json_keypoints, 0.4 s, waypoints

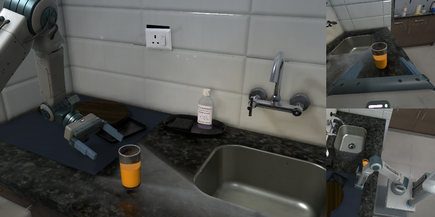R 445 -132 112, -5 -94 -34, -100 5 0, 110. Camera -164 -659 575, 80 44 -40, 48 -88 -1
{"arm": {"points": [450.6, -19.6, 153.0, 509.9, -135.5, 112.1, 380.0, -128.9, 111.7]}}

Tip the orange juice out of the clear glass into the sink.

{"arm": {"points": [449.4, -112.0, 104.2, 508.7, -227.9, 63.2, 378.9, -221.3, 62.9]}}
